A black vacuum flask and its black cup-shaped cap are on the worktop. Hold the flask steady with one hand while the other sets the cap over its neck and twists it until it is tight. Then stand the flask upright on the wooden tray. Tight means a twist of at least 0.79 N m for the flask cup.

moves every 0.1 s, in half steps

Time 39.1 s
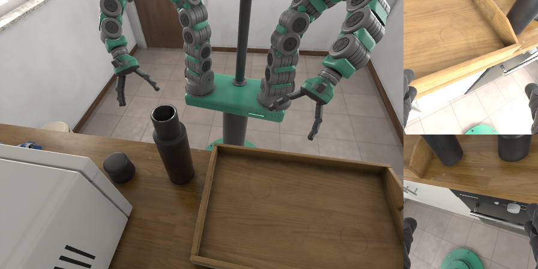C551 R428635404533571437406527481126t500425646i512574647m488574647e434567501 L559635362440568458429478567126t500575645i512426647m488426647e620571450

hold
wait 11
R493500491502504502500t500505500i500495500m500495500 L492500499498504502500t500495500i500505500m500505500
R485500480502508504500 L480500498497508504500
R473502461505516507500 L461500495495514509500t500495500i500505500m500505500
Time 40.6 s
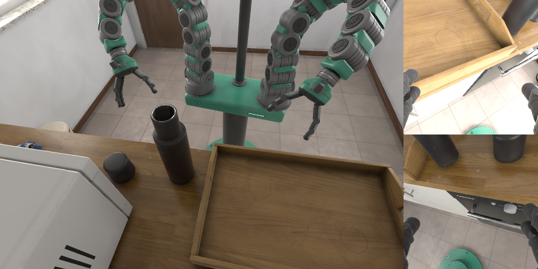C551 R426635402530572437405526484124t500429646i512570647m488570647e434566499 L557635362437566459431478569124t500571646i512430647m488430647e621572449

R461502442507524511500t500507502i500495501m500495501 L447498494491520511500t500492503i500506502m500506502
R454500419506530515500t500501500i500499500m500499500 L433496492488526516500t500499500i500501500m500501500
R456496403504532520500t500506501i500495501m500495501 L424494491484530520500t500494501i500505501m500505501
R467490393501532522500t500513502i500489502m500489502 L420492487483530522500t500488502i500510502m500510502
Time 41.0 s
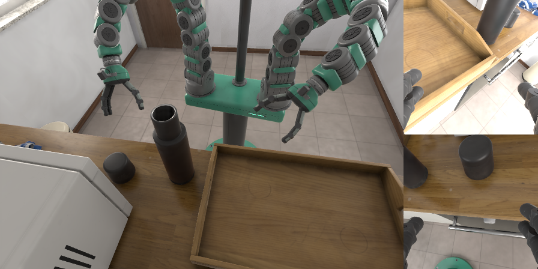C551 R417635387512577437402518503116t500433647i512566647m488566647e440562482 L543634361425556466447477581116t500567647i512434648m488434648e626580439

R481484389499530524500t500498499i500502499m500502499 L422490487483528522500t500503499i500498499m500498499
R496484396495524523500 L422490485481524524500t500506498e508558431
R505484409492518519500 L423490483479522527500e500556432
R510488434491510513500 L425490481479520527500e496560430
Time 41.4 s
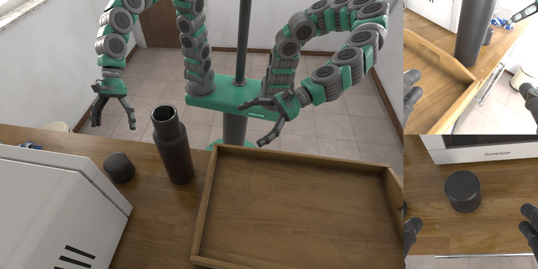C551 R415632364488576436402502520118t500432646i512567647m488567647e454561462 L525631358410536476468482593119t500569646i512433647m488433647e627592424

R507492459493506509500 L425490479477518529500e491568429
R506496481 L422494473476514531500e483570425
L426500467476508531500e473562427
L431506462477504527500e465554430
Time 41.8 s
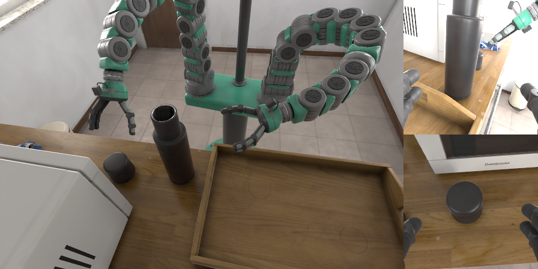C551 R416631361485574434402500522120t500431646i512568647m488568647e457562458 L509630352403513481480493598120t500569645i512432647m488432647e623605409

L439516461481500522500e464548436
L454516469484496516500e470538453
L471514479489496511500e480528470
L487504490
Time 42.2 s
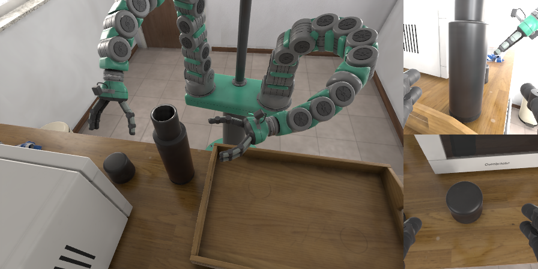C551 R416631361485574434402500522120t500431646i512568646m488568646e457562458 L501632347402501479479499598120t500569645i512432647m488432647e616613398

L497502494
hold
hold
hold
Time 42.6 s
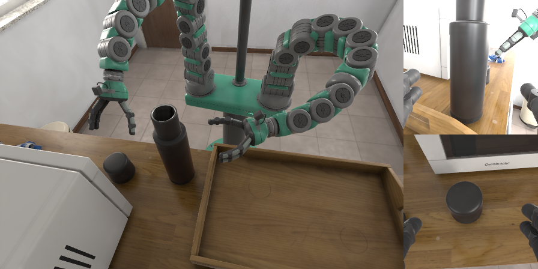C551 R416631361485574434402500522120t500431646i512568646m488568646e457562459 L500632346402500479479500598120t500569645i512432647m488432647e616613398

hold
hold
hold
hold
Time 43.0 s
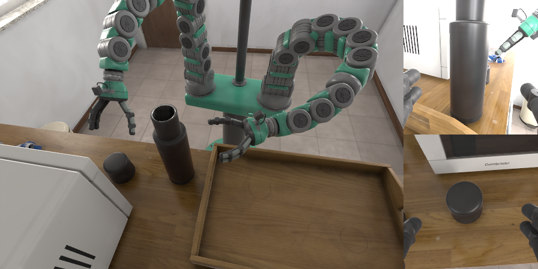C551 R416631361485574434402500522120t500431646i512568646m488568646e457562459 L500632346402500479479500598120t500569645i512432647m488432647e616613398

hold
hold
hold
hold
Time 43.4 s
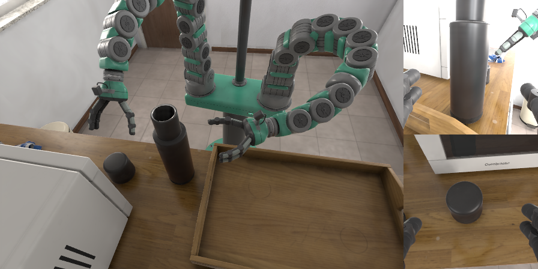C551 R416631361485574434402500522120t500431646i512568646m488568646e457562459 L500632346402500479479500598120t500569645i512432647m488432647e616613398

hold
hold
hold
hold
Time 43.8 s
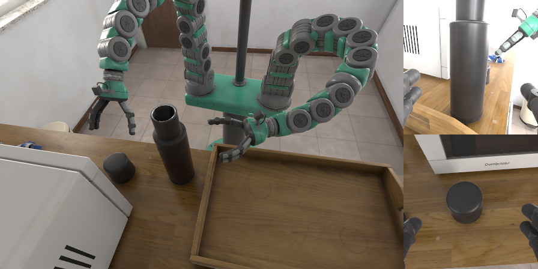C551 R416631361485574434402500522120t500431646i512568646m488568646e457562459 L500632346402500479479500598120t500569645i512432647m488432647e616613398

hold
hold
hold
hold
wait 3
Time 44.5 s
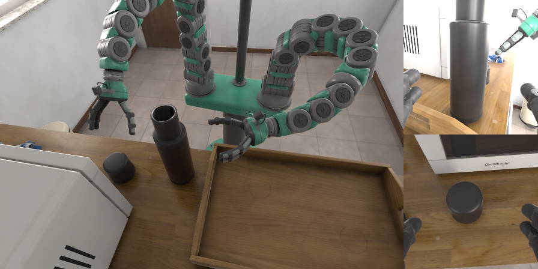C551 R416631361485574434402500522120t500431646i512568646m488568646e457562459 L500632346402500479479500598120t500569645i512432647m488432647e616613398

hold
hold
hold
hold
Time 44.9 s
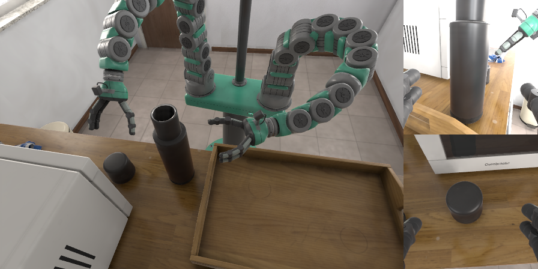C551 R416631361485574434402500522120t500431646i512568646m488568646e457562459 L500632346402500479479500598120t500569645i512432647m488432647e616613398

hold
R501510494t500504500i500496500m500496500 L490504497t500495500i500503500m500503500
R504524483t500506500i500495500m500495500 L475508493t500494500i500505500m500505500e480502486
R506546469i500495500m500495500 L454514487e460500472
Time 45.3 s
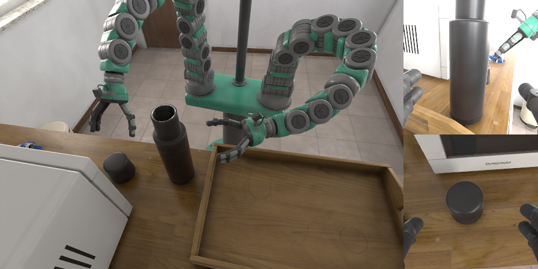C551 R416632360485574434402500522116t500433646i512566647m488566647e457563457 L499633346402500479479500598116t500567645i512434647m488434647e614614396

R507562457i500495500m500495500 L437520481t500497500i500504500m500504500e443500462
R504576445t500501500i500495500m500495500 L417522476t500501501i500501500m500501500e422498455
R499578440t500501500 L404518475t500498502i500503501m500503501e408492453
R496564446t500502500i500498500m500498500 L405510479t500499500i500501500m500501500e407486461
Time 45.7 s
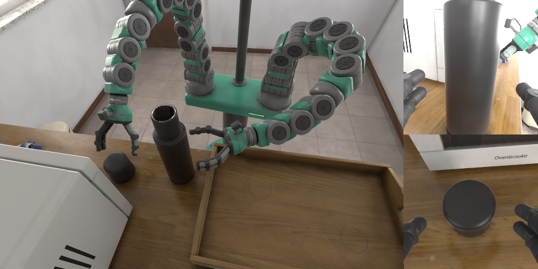C551 R417647349485574435402500522105t500438646i512559647m488559647e454570445 L482637341402500480480500598109t500564646i512438647m488438647e599612387

R493548459t500500501i500498500m500498500 L419504481t500498500i500502500m500502500e416482472
R495528472t500503501i500496501m500496501 L442500487t500500499i500500499m500500499e438486483
R496516482t500500499i500499500m500499500 L463498492t500498500i500501500m500501500e461492491
R499508492t500502499i500501500m500501500 L484498498t500500499i500499500m500499500e484498498
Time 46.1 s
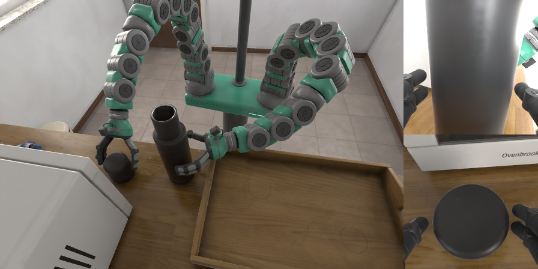C551 R415655342485574434402500522100t500440646i512557647m488557647e451574438 L469638338402500479479500598105t500562646i512440647m488440647e585609383

L494500501
hold
hold
L488498497t500497500i500502500m500502500
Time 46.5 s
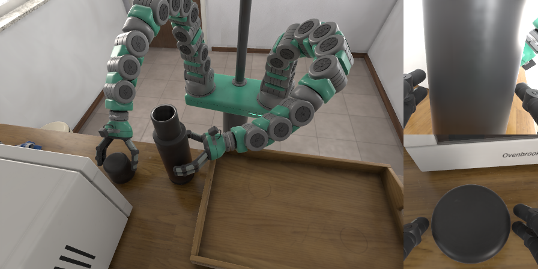C551 R415655342485574434402500522101t500440645i512558647m488558647e451575438 L468638338402500479479500598106t500562645i512439647m488439647e584609383

L475498495t500494501i500504500m500504500
L467500494i500504500m500504500
L467500494t500497500i500505500m500505500
L473498493i500505500m500505500
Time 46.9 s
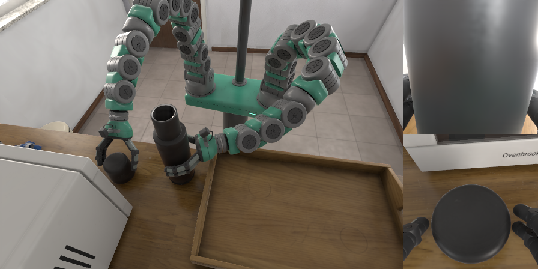C551 R415655342485574434402500522101t500440645i512558647m488558647e451575438 L461637337402500479479500598096t500557646i512444647m488444647e579609382

L481498494t500499500i500505500m500505500
Lt500498500i500505500m500505500
Lt500497500i500505500m500505500
L500500500t500497500i500505500m500505500
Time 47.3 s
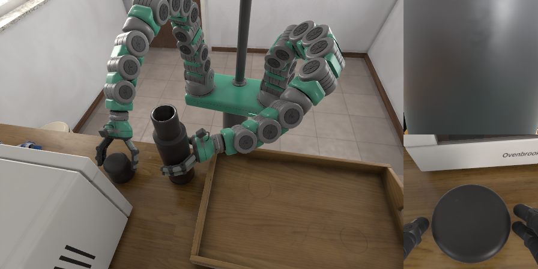C551 R415655342485574434402500522101t500440645i512558647m488558647e451575438 L460637336402500479479500598089t500555646i512449647m488449647e576609381

Lt500497500i500505500m500505500
Lt500496500i500505500m500505500
Lt500496500i500505500m500505500
R500500500500502500500t500505500i500495500m500495500 Lt500496500i500505500m500505500
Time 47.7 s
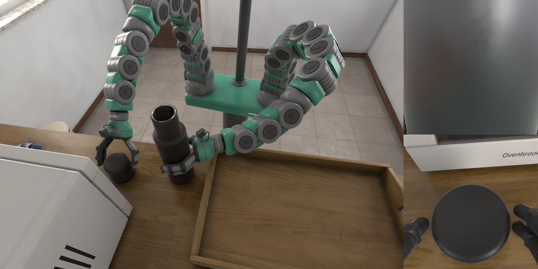C551 R415655342485574434402500522101t500440645i512558647m488558647e451575438 L460637336402500479479500598080t500551646i512454647m488454647e576609381

Lt500496500i500505500m500505500
R500500502 Lt500496500i500505500m500505500
Ri500495500m500495500 Lt500496500i500505500m500505500
Rt500502500i500495500m500495500 Lt500496500i500505500m500505500
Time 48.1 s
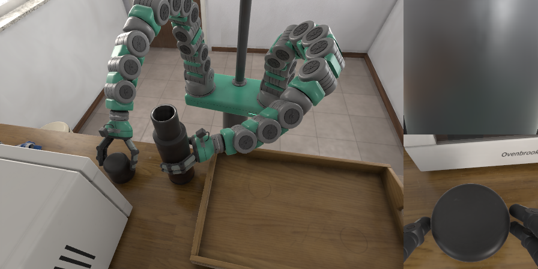C551 R415655342485574434403500523090t500445645i512553647m488553647e451575438 L460637336402500479479500598069t500546646i512460647m488460647e576609381

Rt500502500i500495500m500495500 Lt500496500i500505500m500505500
Rt500503500i500495500m500495500 Lt500501500i500505500m500505500
Rt500504500i500495500m500495500 Lt500501500i500505500m500501500
Rt500504500i500495500m500495500 Lt500494500i500503500m500503500
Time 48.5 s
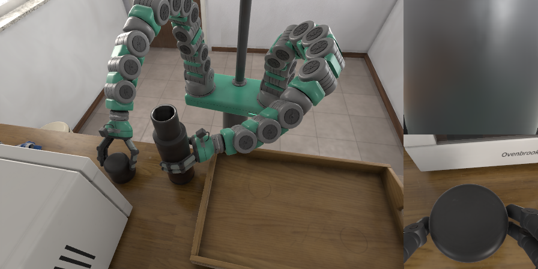C551 R415655342485574434403500523083t500447645i512548647m488547647e451575438 L460637336402500479479500598065t500546646i512465647m488464647e576609381

Rt500499500i500500501m500495500 Lt500478497i500512498m500512498
Rt500503500i500498500m500498500 Lt500466492i500521495m500523495
Rt500505500i500497500m500497500 Lt500464490i500525493m500526493
R500496500i500496500m500498500 L500496500t500468491
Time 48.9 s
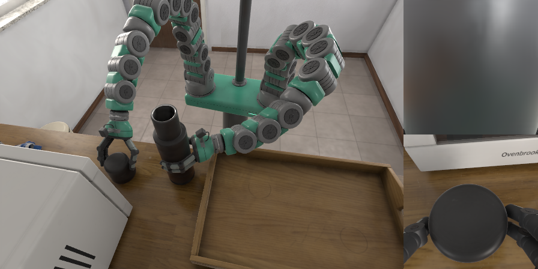C551 R415655342485574434403500523082t500448645i512547647m488547647e451575438 L460637336402500479479500598053t500538644i512468645m488468645e576609381

R500490500t500507501i500495500m500496500 L500490500t500470492
R500478500 L500476500
R500462500 L500460500
R500450500 L500448500
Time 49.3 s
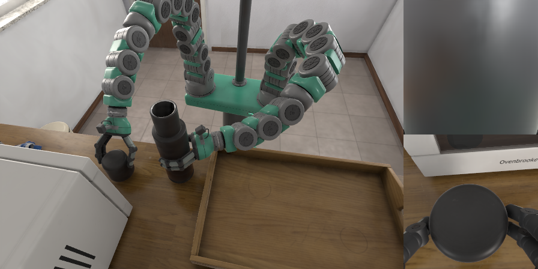C551 R415649342485574434403500523082t500448646i512547647m488547647e452573439 L460632336402500479479500598053t500538644i512468645m488468645e576607382

R500444500 L500440502
R500450500 L500444502
R500462498 L500460502
R500480500 L502480500
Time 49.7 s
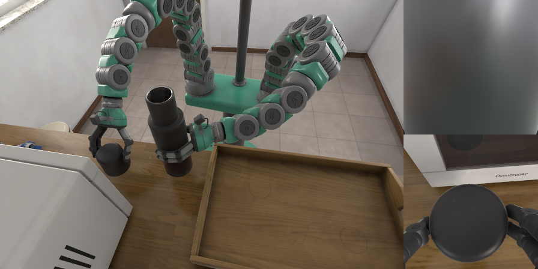C551 R415641342485574434403500523082t500448646i512547647m488547647e455569440 L460623336402499479479500598053t500538644i512468645m488468645e575599385

hold
L500496500
hold
hold
hold
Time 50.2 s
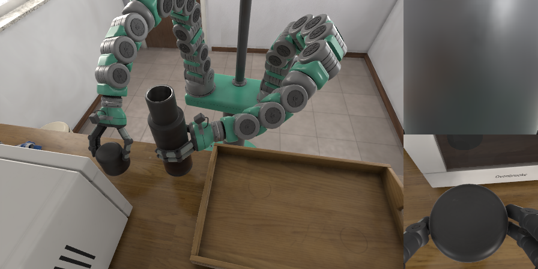C551 R415640342485574434403500523082t500448646i512547647m488547647e455569441 L460622336402499479479500598053t500538644i512468645m488468645e575599385

hold
R500498500
hold
L500498500500500496500
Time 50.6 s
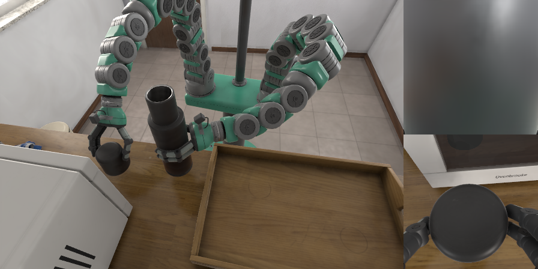C551 R415640342485574434403500523082t500448646i512547647m488547647e455569441 L460622336402499479479500598053t500538644i512468645m488468645e575599385

hold
L503492508
L510484519502502498500
L519472540502508498500
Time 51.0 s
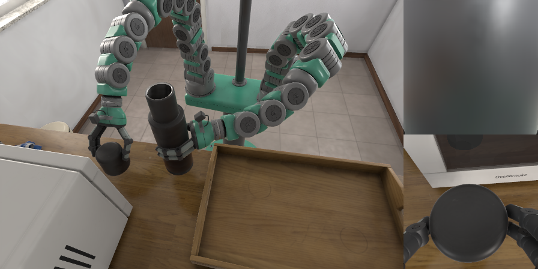C551 R415640342485574434403500523082t500448646i512547647m488547647e455569441 L461621338402500479479500598053t500538644i512468645m488468645e576597387

L527462557502512498500e524460535
R509496505500498500500 L535460576500516498500e533454544
R524490511500494500500 L545462587500520498500e536452550
R545480521500486500500 L551478593500522498500e538460548
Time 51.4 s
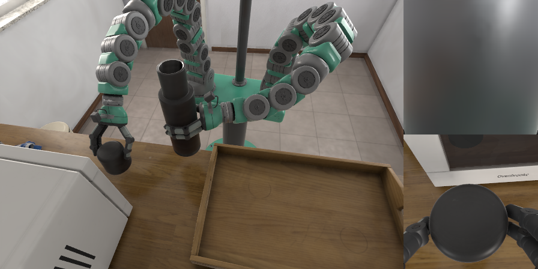C551 R417639343486574434402500521082t500448646i512547647m488547647e455568442 L468614353401500489489500599053t500538644i512468645m488468645e584590395

R564472529500480500500 L552494597502524498500e537470544
R581466535500476500500 L553516592500526498500e534484532
R591460537500472500500 L551532589500528498500e529496521
R596456541500470500500 L548552581502526498500e525510507
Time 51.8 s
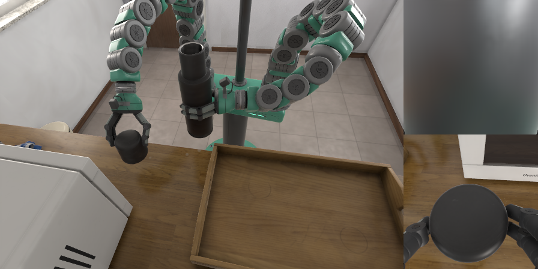C551 R431634349495574433400500508082t500448646i512547647m488547647e460563452 L477615370400500504504500600053t500538644i512468645m488468645e593587402

R598456543502470500500 L547564573502524498500e520518496
R600460542502470498500 L544578565500524498500e514528482
R598458543502470498500 L539584560500524498500e509534473
R598458543502470500500 L536590552500522498500e504540463
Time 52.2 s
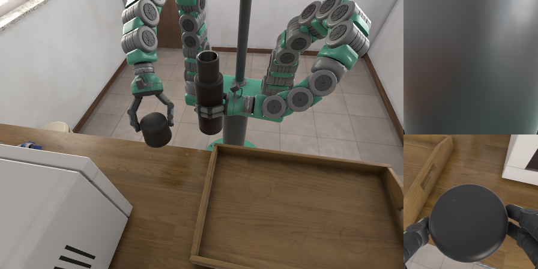C551 R454624358510574433401500484082t500448646i512547647m488547647e465558464 L488632387402500522522500598053t500538644i512468645m488468645e599594400

R598458543502468500500 L534594550500520498500e501544458
R598458541500468498500 L532600545500520496500e498552452
R598458541500470498500 L531598541500518496500e496554448
R600458542502470498500 L528592533500516496500e494554448
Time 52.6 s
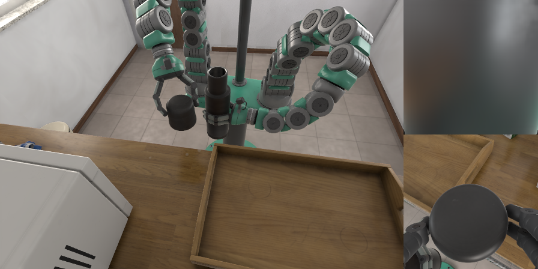C551 R475615367524574437407499464082t500448646i512547647m488547647e470555472 L495652397406499534534500594053t500538644i512468645m488468645e600606390

R598458541502470500500 L524580529500514496500e493550455
R589462538502470500500 L517560522498512496500e490536465
R578466533500474498500 L510538515498508496500e489520479
R559472523500482498500 L505518507e491506491
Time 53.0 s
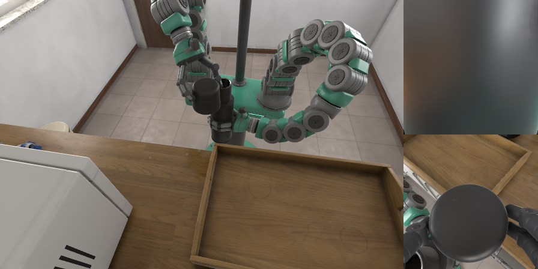C551 R493608375536574443416499446082t500448646i512547647m488547647e474552477 L499665402409499541541500591053t500538644i512468645m488468645e600615383

R540480515502488498500 Le494498497
R519490508502492500500
hold
R500500500
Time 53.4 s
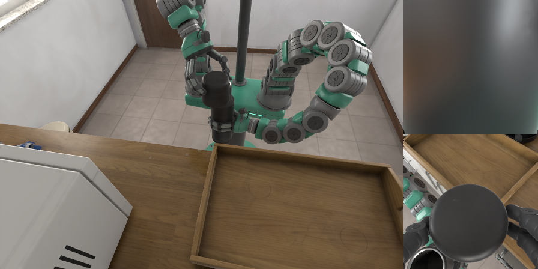C551 R499605377539574446419500441082t500448646i512547647m488547647e475551478 L499666402409500542542500591053t500538644i512468645m488468645e599616383

R500500500500500498500
Rt500506500i500494500m500494500
R503500510502500498500t500512500i500490500m500490500
R507502521508500499500t500518499i500486499m500486499
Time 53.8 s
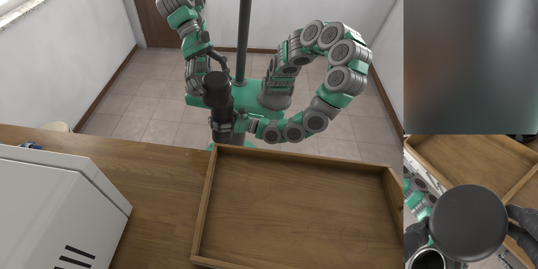C551 R499605377540574446419501441081t500449646i512547647m488546647e474551478 L499666402409500542542500591053t500538644i512468645m488468645e599616383

R511502541516500496500i500486499
R515504559521500493500t500518499i500486499m500486499
R518510566521500493500i500486499
R518514562518500496500
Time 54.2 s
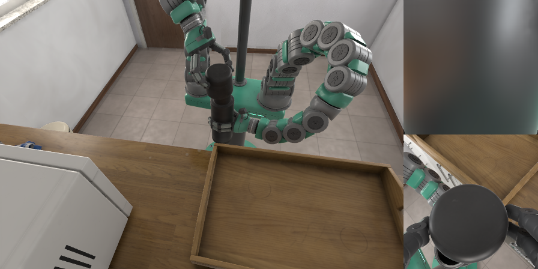C551 R502606388543578455419511442080t500449646i512546647m488546647e476550483 L499666402409500542542500591053t500538644i512468645m488468645e599616383

R514516547512498497500
R507512527
R504506516502500500500
R503504512
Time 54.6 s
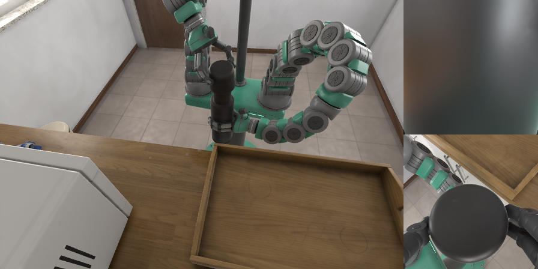C551 R504609395544580459419515443080t500449646i512546647m488546647e477551487 L499666402409500542542500591053t500538644i512468645m488468645e599616383

R503502510
R503504508
R501506506498500500500
R501508506496500502500
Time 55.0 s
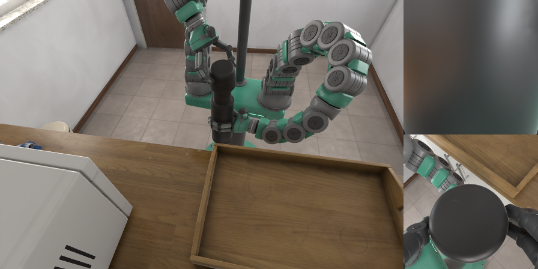C551 R505610397544580458419514443080t500449646i512546647m488546647e478551489 L499666402409500542542500591053t500538644i512468645m488468645e599616383

R503508506490500503500
R503510506486500504500
R503508508483500506500
R501508506483500506500
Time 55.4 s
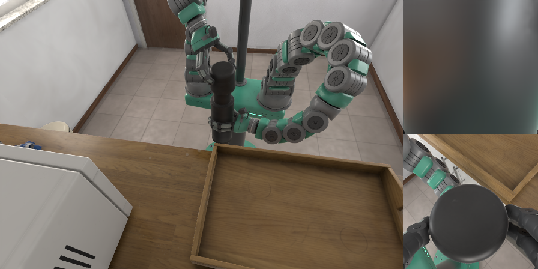C551 R505611398541577451419507442080t500449646i512546647m488546647e479552495 L499666402409500542542500591053t500538644i512468645m488468645e599616383

R501506506488500503500
hold
hold
hold
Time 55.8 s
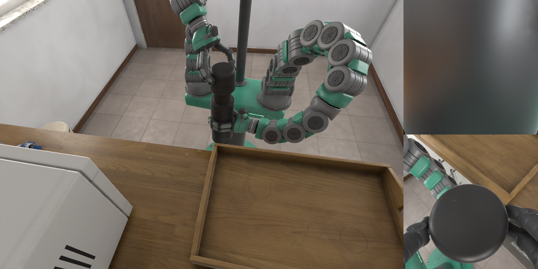C551 R505612398540575447419502442080t500449646i512546647m488546647e479553498 L499666402409500542542500591053t500538644i512468645m488468645e599616383

R500508500
R500518502498500500500
R500526502
R500530502498500502500
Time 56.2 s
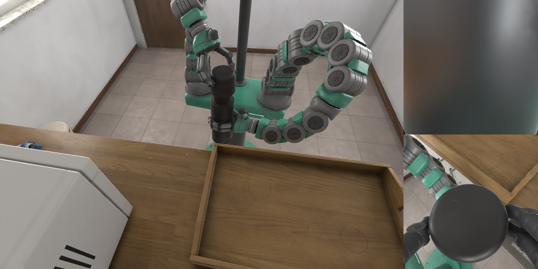C551 R505616399540575447419502441080t500449646i512546647m488546647e478554499 L499666402409500542542500591053t500538644i512468645m488468645e599616383

R500532500
R500532502
R500528500
R500524500
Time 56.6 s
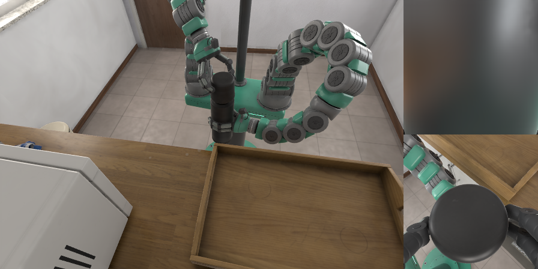C551 R505622399540575447419501441080t500449646i512546647m488546647e477556498 L499666402409500542542500591053t500538644i512468645m488468645e599616383

R500520500
R500514502500500500500
hold
hold
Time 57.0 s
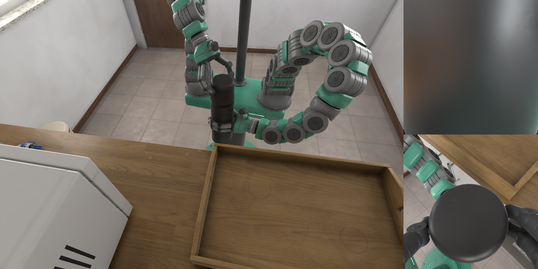C551 R505624399540574446419501441080t500449646i512546647m488546646e476557498 L499666402409500542542499591053t500538644i512468645m488468645e599616382

L500494500498500498500
hold
Rt500513500i500489500m500490500
Rt500505500i500496500m500496500
R500502500t500499500i500501500m500501500
R500502500502502498500t500499500i500502500 L500496500
R500500500t500499500i500502500m500502500
R500500500504500502500t500498500i500502500m500503500
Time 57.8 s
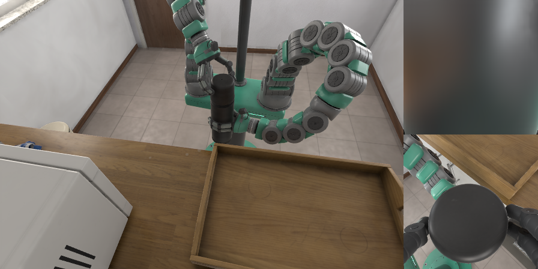C551 R505624399540575446418502442084t500447645i512548647m488548646e477557498 L499666402409500542542500591053t500538644i512468645m488468645e600616382

R502500500509500505500t500495500i500506500m500507500
R502498498515500510500t500494500i500507500m500508500
R502494496522500516500t500497500m500506500
R503494496527500521500t500500501
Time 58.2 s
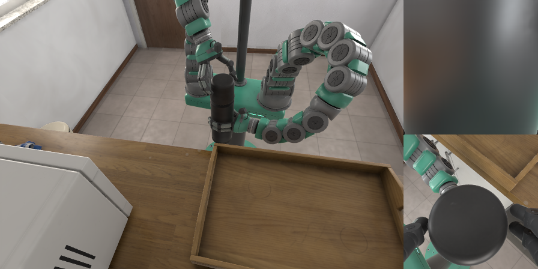C551 R505623399532584456418502442096t500442645i512555647m488555647e484554493 L499666402409500542542500591053t500538644i512468645m488468645e599616383

R506496497531500523500t500501500
R505494495533500524500t500501500
R503496496533498524500
R503496496533498522500
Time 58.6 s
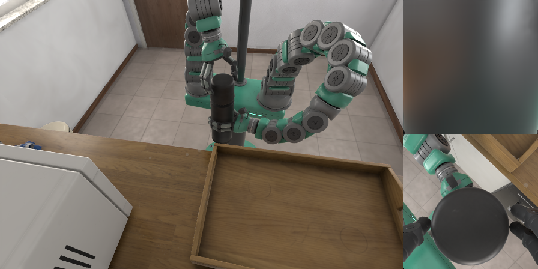C551 R506623399517596477418501442095t500443646i512555647m488555647e497553479 L499666402409500542542500591053t500538644i512468645m488468645e599616383

R503498496533500522500
R503496496529500521500
R503498496526500519500
R502498498520500514500
